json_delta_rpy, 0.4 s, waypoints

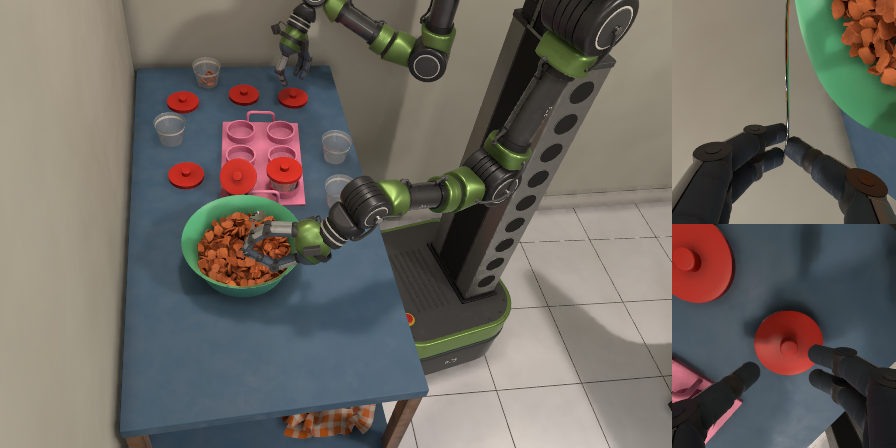R 405 -378 859, 0 0 -100, -87 -50 0, 40, tips 0 -29 145, 12 28 146, -12 28 146. L 698 262 959, 94 -29 -19, -5 43 -90, 0, tips 0 9 144, 12 -5 146, -12 -6 146. Base. Camera 886 945 1839, -31 -59 -75, -93 35 11

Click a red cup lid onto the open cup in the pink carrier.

{"right": {"position": {"x": -4.4, "y": -1.1, "z": -53.5}, "rotation": {"roll": 0.1, "pitch": -0.1, "yaw": 0.0}, "thumb": {"thumb_x": 0.0, "thumb_y": 0.1, "thumb_z": 0.6}, "index": {"index_x": 0.0, "index_y": -0.7, "index_z": -0.6}, "middle": {"middle_x": 0.0, "middle_y": -0.3, "middle_z": -0.7}}, "left": {"position": {"x": -0.1, "y": 0.1, "z": 0.0}, "rotation": {"roll": -0.1, "pitch": 0.1, "yaw": 0.0}, "thumb": {"thumb_x": 0.0, "thumb_y": -24.9, "thumb_z": -14.9}, "index": {"index_x": 0.0, "index_y": 20.4, "index_z": -11.4}, "middle": {"middle_x": 0.0, "middle_y": 23.2, "middle_z": -13.5}}}
